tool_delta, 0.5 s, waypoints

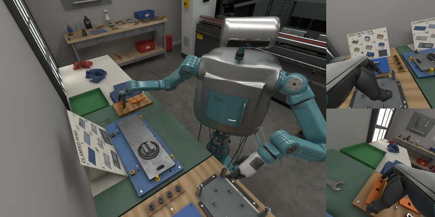R -366 761 973, -29 94 -18, -52 0 85, 56, tips 15 -2 125, 16 94 126, 6 44 63. L 240 655 354, -37 87 33, 65 -1 76, 37, tips 15 -11 124, 15 -82 126, 6 -44 74. Base. Camera 828, -4 65 76, 100 7 0

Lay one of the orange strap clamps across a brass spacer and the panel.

R542321497524501435485t501526501i501472500m500500500 L500500500500500500501t500500500i501501500m500500500 B500500500
